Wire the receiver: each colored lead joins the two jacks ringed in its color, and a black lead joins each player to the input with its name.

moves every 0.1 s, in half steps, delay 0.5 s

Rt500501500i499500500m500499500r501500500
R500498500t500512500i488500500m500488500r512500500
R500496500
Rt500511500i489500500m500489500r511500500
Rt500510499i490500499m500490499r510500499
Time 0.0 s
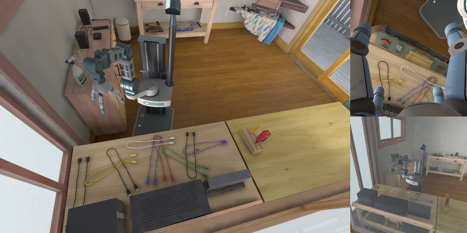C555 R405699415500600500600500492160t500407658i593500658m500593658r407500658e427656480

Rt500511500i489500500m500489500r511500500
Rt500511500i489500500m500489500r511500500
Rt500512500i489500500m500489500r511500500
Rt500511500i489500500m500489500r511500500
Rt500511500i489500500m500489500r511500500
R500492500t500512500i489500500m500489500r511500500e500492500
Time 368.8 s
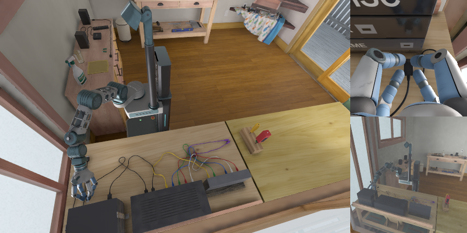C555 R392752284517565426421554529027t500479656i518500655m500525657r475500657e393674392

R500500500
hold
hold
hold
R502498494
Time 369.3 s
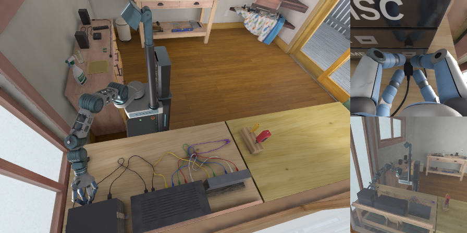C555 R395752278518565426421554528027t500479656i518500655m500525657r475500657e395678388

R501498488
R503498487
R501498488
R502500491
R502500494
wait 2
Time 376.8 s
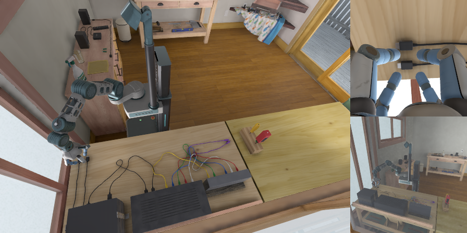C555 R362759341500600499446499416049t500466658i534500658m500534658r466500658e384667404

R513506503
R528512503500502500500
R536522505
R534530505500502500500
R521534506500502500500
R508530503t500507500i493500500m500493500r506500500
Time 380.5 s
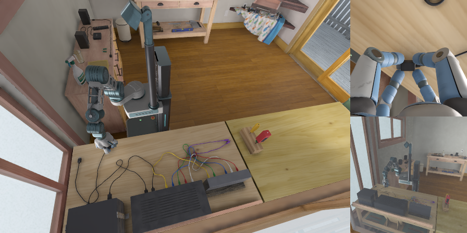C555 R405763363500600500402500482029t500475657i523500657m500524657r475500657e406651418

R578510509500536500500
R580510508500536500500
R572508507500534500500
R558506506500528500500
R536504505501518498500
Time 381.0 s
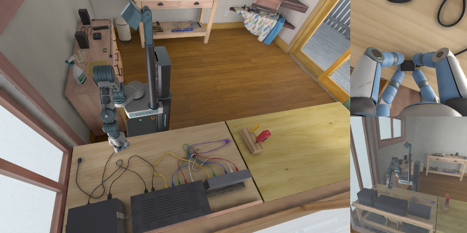C555 R425765366500600500401500515029t500475657i523500657m500524657r475500657e416650417

R516502502
hold
R500500500
hold
Rt500502499i497500499m500496498r503500499
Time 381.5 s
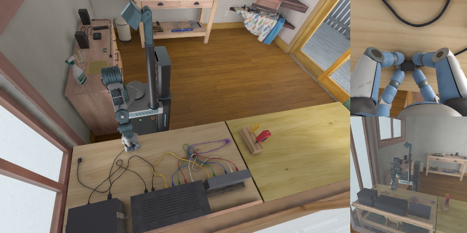C555 R441767368500600500409500541029t500475657i523500657m500524657r475500657e424650415

Rt500501500i499500500m500499500r501500500
Rt500499500i501500500m500501500r499500500
Rt500497500i503500500m500503500r497500500
Rt500495500i505500500m500505500r495500500
Rt500491500i510500500m500510500r491500500
Rt500494500i508500500r493500500
Ri506500500m500506500r496500500
R500496500499500502500m500502500
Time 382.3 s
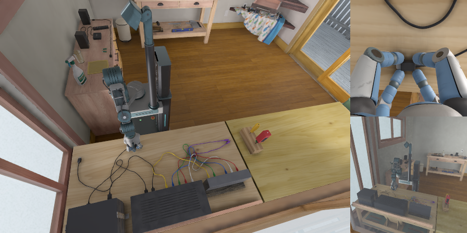C555 R444767368500600500410500544030t500475657i524500657m500524657r475500657e425650415

R500476500497498500500
R500458503494492498500
R499460502491480496500
R499474502485472493500
R497486500483468492500
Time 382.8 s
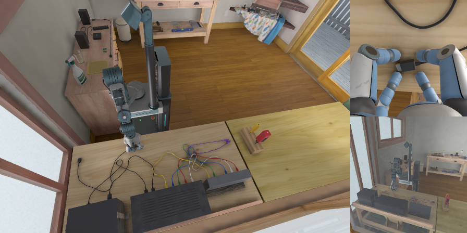C555 R444767368500600500410500544048t500466657i533500657m500534657r466500657e425650415

R498490503484466491500
R499492502486466489500
R497494500486466489500
R497494500485466486500
R496496502487466485500
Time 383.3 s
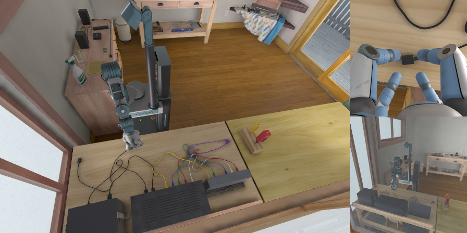C555 R444760368503600493406505532048t500466657i534500657m500534657r466500657e422647423

R497496500488466486500
R497496500488466486500
R497498500489468484500
R497498500491468483500
R497498498492466481500
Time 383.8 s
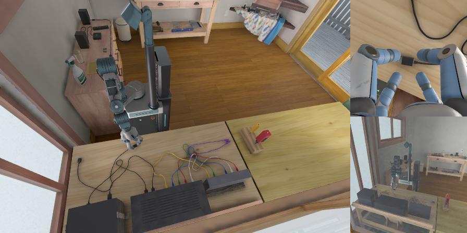C555 R443758368516597483401517501048t500466657i534500657m500534657r466500657e415646429

R496498499493466482500
R496498499493466482500
R498498499495466481500
R497500498495468481500
R496500499497468480500
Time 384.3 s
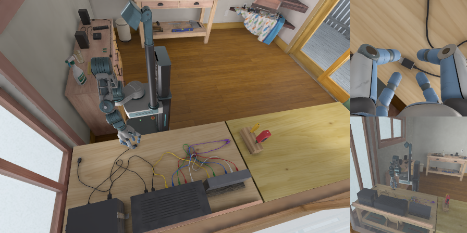C555 R443757368537591481410529466048t500466657i534500657m500534657r466500657e406647428

R497498498499466482500
R498498499499466482500
R500500497500466480500
R500500497503466480500
R498500496503466480500
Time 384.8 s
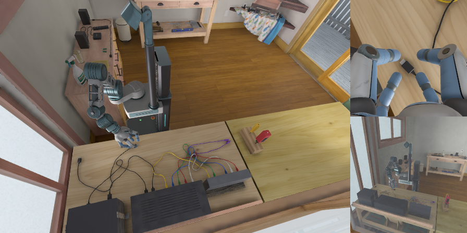C555 R443756368555583490430539440048t500466657i534500657m500534657r466500657e398653420

R500500497503468482500
R498500499504474485500
R500500500503480490500
R500500500500488493500
hold
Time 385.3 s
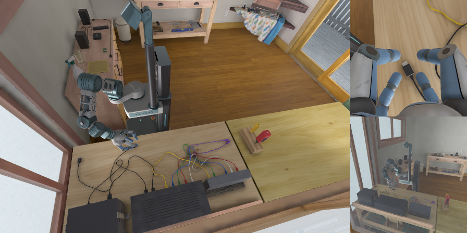C555 R443756368568573508456548424048t500466657i534500657m500534657r466500657e393661409

hold
hold
R503504500500490503500
R503512500498480506500
R505522496497472508500
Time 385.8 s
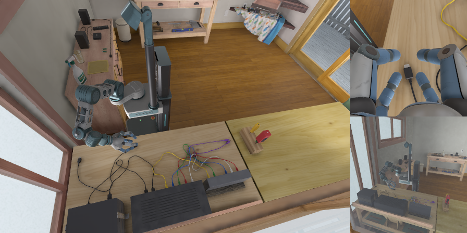C555 R443755368572565524479554418048t500466657i534500657m500534657r466500657e390671399

R504528498496470509500
R503532500497478508500
R503532500t500505500i495500500m500494500r505500500
R498524499500498500500t500511500i489500500m500488500r511500500
R498512499i489500500r511500500
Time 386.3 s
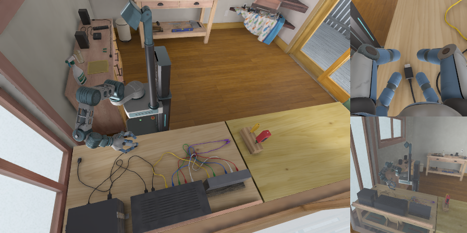C555 R443757368568566530486553416048t500466657i534500657m500534657r466500657e392674395

R500506500t500502500i496500499m500496499r504500499
R502504501t500501499i496500498m500496498r505500498
R500504503
R499506502m500496498
hold
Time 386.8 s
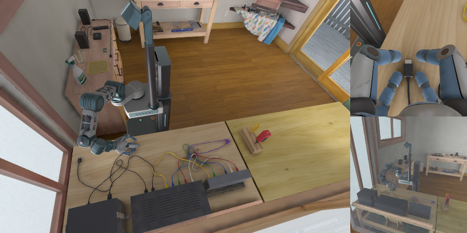C555 R443764368562569538495551414035t500473657i528500657m500527657r473500657e395678391

R500504500
hold
hold
hold
R500480500
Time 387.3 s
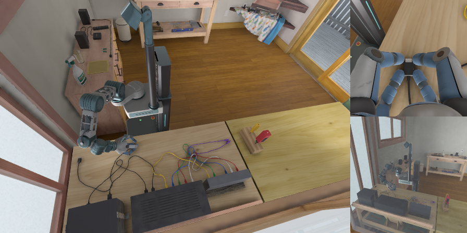C555 R443765368562569538496551414029t500476656i522500655m500524656r476500656e395679391

R500456500
R500444500
R500452503
R500472500
R500488500
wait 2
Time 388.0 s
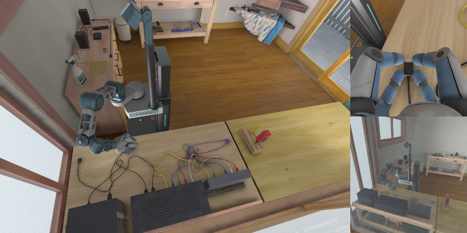C555 R443758368561569537495551414030t500476656i522500655m500525656r475500657e395675392

hold
hold
hold
hold
R498494496500510500500
R494486491500522500500
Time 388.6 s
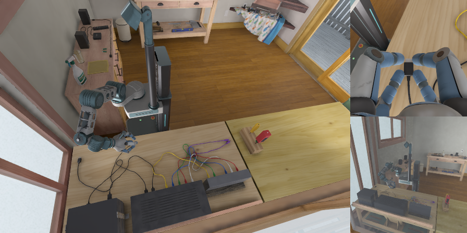C555 R443754368562569538495551414030t500476656i522500655m500525656r475500657e396673393

R491480486500532500500
R489476482501536498500
R490474480500538497500
R490474480500540497500
R491476483500540497500
R489476482501540498500
R490474480501540498500
